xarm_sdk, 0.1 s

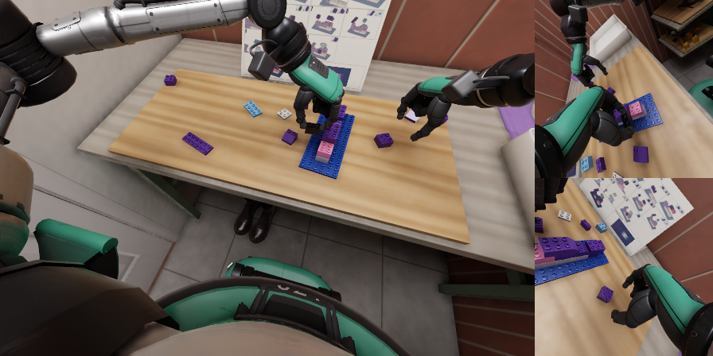R 520 -197 95, 1 0 -100, 92 39 1, 32, tips 16 15 124, 15 79 125, 6 43 74, -10 40 66, -22 39 60. L 455 10 114, 0 0 -100, -3 100 0, 15, tips 15 -26 124, 15 -66 125, 6 -45 62, -10 -43 56, -22 -41 51. Base. Camera 140 19 421, 46 16 -87, 25 -97 -4
right.set_servo_cartesian([520.4, -197.4, 95.5, 179.5, 0.3, 113.1])
right.set_gripper_position(280)
right.move_thumb(15.5, 14.7, 124.2)
right.move_index(15.2, 79.2, 125.0)
right.move_middle(6.1, 43.3, 74.3)
right.move_ring(-9.9, 40.0, 66.1)
right.move_little(-21.5, 38.6, 59.8)
left.set_servo_cartesian([454.9, 9.9, 113.8, 180.0, -0.2, -178.4])
left.set_gripper_position(134)
left.move_thumb(14.6, -25.5, 124.3)
left.move_index(14.8, -66.1, 125.1)
left.move_middle(6.5, -45.1, 62.5)
left.move_ring(-10.0, -43.0, 55.7)
left.move_little(-21.8, -41.5, 50.5)
base.move(0.0, 0.0, 0.0)

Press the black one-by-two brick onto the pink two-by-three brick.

right.set_servo_cartesian([520.4, -197.4, 95.2, 179.5, 0.3, 113.1])
right.set_gripper_position(282)
right.move_thumb(15.6, 15.2, 124.2)
right.move_index(15.2, 79.1, 125.0)
right.move_middle(6.1, 43.3, 74.5)
right.move_ring(-10.0, 40.0, 66.0)
right.move_little(-21.3, 38.6, 59.8)
left.set_servo_cartesian([448.0, -18.3, 107.8, 180.1, -0.1, -186.1])
left.set_gripper_position(1)
left.move_thumb(17.1, -47.9, 117.2)
left.move_index(18.0, -45.6, 118.5)
left.move_middle(6.5, -45.2, 62.4)
left.move_ring(-10.1, -43.2, 55.6)
left.move_little(-20.9, -41.6, 51.1)
